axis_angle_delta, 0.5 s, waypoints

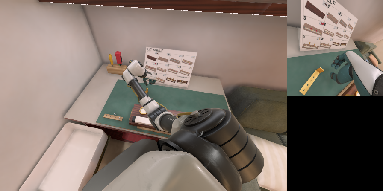R 464 -420 145, -1 0 -100, -11 -99 0, 16, tips 15 32 124, 24 62 126, 6 62 125, -10 40 66, -21 39 60. Base. Head -38 52. Camera 54 -50 711, 48 -38 -79, -61 -79 0

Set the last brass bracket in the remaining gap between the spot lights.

position: 2.4 -0.8 -3.8; rotation: -0.05 -0.05 -1.00 8.3; gripper: 1.6; thumb: 0.0 0.1 0.0; index: 0.0 -0.1 0.0; middle: 0.0 0.0 0.0; ring: 0.0 0.1 -0.1; little: 0.0 0.0 0.0
base: 0.0 0.0 0.0
head: 0.1 0.0
